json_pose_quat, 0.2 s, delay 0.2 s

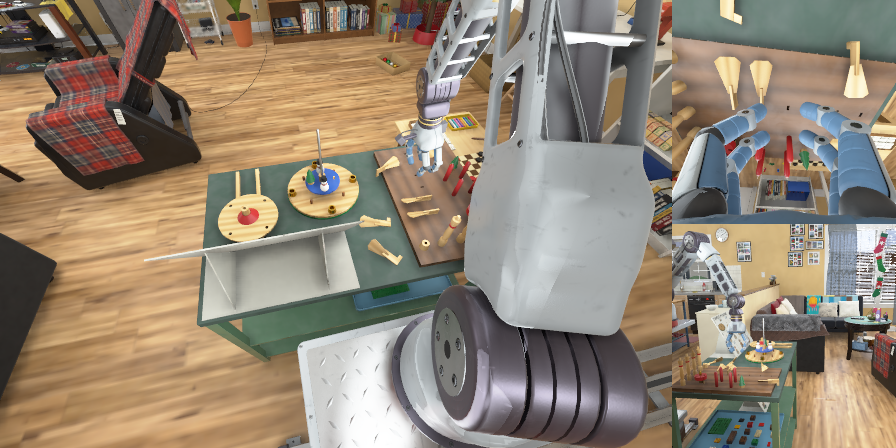R 763 -212 143, 0 -13 -99, 99 10 -1, 36, tips 18 -26 147, 18 26 147, -18 26 147, -18 -26 147. Base. Camera 230 174 703, 55 -13 -82, -22 -98 0
{"arm": {"position": [0.763, -0.212, 0.143], "rotation": [0.045, 0.669, 0.741, -0.047], "gripper": 0.036, "thumb": [0.018, -0.026, 0.147], "index": [0.018, 0.026, 0.147], "middle": [-0.018, 0.026, 0.147], "ring": [-0.018, -0.026, 0.147]}, "base": [0.000, 0.000, 0.000]}

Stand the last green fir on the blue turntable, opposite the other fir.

{"arm": {"position": [0.780, -0.326, 0.143], "rotation": [0.041, 0.788, 0.612, -0.055]}}
